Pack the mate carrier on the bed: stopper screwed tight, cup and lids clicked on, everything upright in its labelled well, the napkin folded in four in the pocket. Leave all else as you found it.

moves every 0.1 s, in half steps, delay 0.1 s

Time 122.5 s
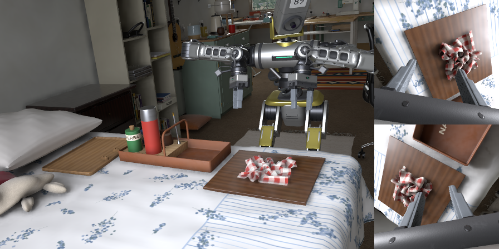C518 R544611620484593468481529594044e504555690 L602611592485593467414471457056e680576604

R481554415501464522500 L453554418483542488500
R482554413501462522500e535520446 L452556417484544486500
R482554413501462522500 L452554417482544487500
R482554413499462522500 L451552419482544487500
R482554413499462522500 L451554419482544487500
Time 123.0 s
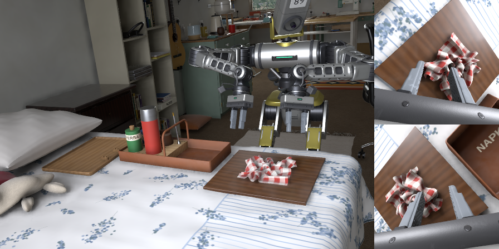C518 R539627594476590462442518579044e515564673 L588627568482589459402481502044e667582603

R482554413499462522500 L451554419482542487500
R484552414501462522500 L452552417481542489500
R485550417499464522500 L452550422483542490500
R488540433499472517500 L462540437484534491500
R490528454499480513500 L473530457488524492500
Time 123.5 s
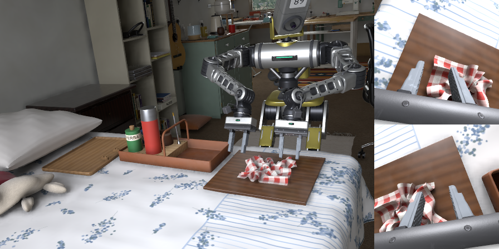C518 R535640573474585455418505557044e526574663 L576640547476585454408495539044e654586605

R496512474 L484514477495512498500
hold
hold
R500500500500500500500
L501500498
